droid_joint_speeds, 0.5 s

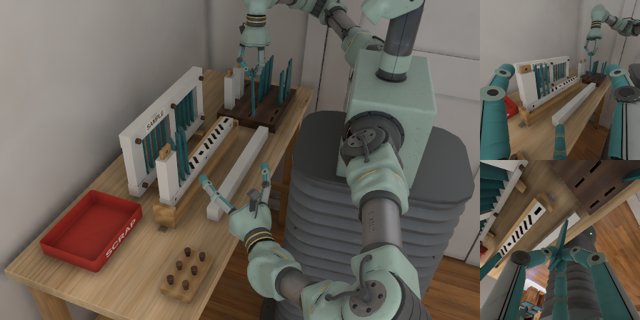R joints 108 61 -88 115 -109 119 6, 405 -279 226, -3 14 -99, -98 -18 0, 4, tips 0 -13 146, 6 6 143, -6 6 143. L joints 58 99 -101 138 -126 -41 -36, 321 235 197, 56 -83 6, -74 -46 50, 142, tips 0 82 147, 71 -41 147, -71 -41 147. Torso joints 340. Base. Camera 124 945 847, 20 -76 -61, -96 -27 2

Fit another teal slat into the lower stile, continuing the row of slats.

[-0.08, -0.68, 0.02, -0.38, 0.01, -0.10, -0.05, 1.00, 0.000, 0.000, 0.000, 0.003, -0.001, 0.001, 0.000, 0.000, 0.000, 0.00, 0.00, 0.00, 0.00, 0.00, 0.00, 0.00, 0.00, 0.000, 0.000, 0.000, 0.000, 0.000, 0.000, 0.000, 0.000, 0.000, 0.000, 0.000, 0.000, 0.000]
